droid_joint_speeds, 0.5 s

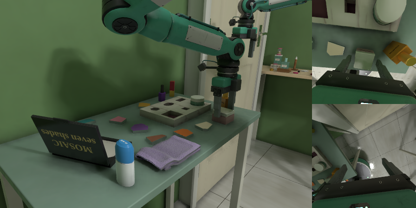R joints 85 48 -100 101 -97 77 -125, 581 -253 195, 0 0 -100, 0 -100 0, 110. L joints 64 24 -105 110 58 -75 106, 399 34 39, -1 -1 -100, 21 -98 1, 78. Torso joints 703. Camera -117 626 304, 81 -50 -31, -52 -85 1

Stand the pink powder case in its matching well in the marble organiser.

[0.00, 0.00, 0.00, 0.00, 0.00, 0.00, 0.00, 0.00, 0.00, 0.00, 0.00, 0.00, 0.00, 0.00, 0.00, 0.56, 0.000]
